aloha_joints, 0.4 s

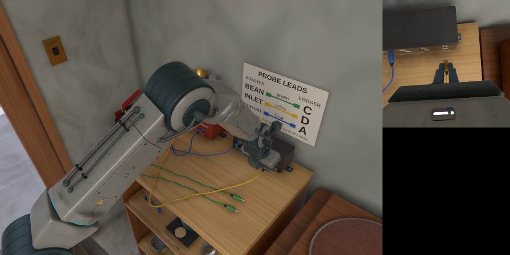R joints 23 49 14 93 -23 15 10, 696 -134 906, 42 -4 -91, -8 -100 0, 10. Torso joints 580. Base. Camera 45 -415 1629, 57 53 -63, 64 -76 -5
[0.395, 0.850, 0.242, 1.629, -0.407, 0.265, 0.181, 0.09, 0.580, 0.000, 0.000, 0.000]

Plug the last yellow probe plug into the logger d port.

[0.385, 0.875, 0.234, 1.605, -0.408, 0.262, 0.183, 0.00, 0.580, 0.000, 0.000, 0.000]
